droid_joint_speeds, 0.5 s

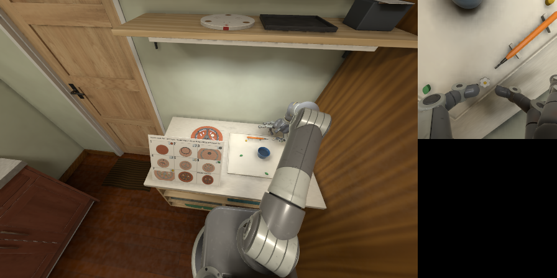R joints 24 64 1 59 -11 63 -88, 741 -260 899, 9 9 -99, 72 69 12, 29, tips 0 -27 158, 30 125 157, 0 25 161, -30 124 157. Torso joints 839. Base. Camera 16 164 1703, 63 6 -77, 10 -100 0

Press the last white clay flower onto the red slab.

[0.00, 0.07, 0.01, -0.02, 0.01, -0.06, 0.02, 0.81, 0.000, 0.000, 0.000, 0.000, 0.000, 0.000, 0.000, 0.000, 0.000, 0.000, 0.000, 0.000, 0.000, 0.000, 0.000, 0.000]
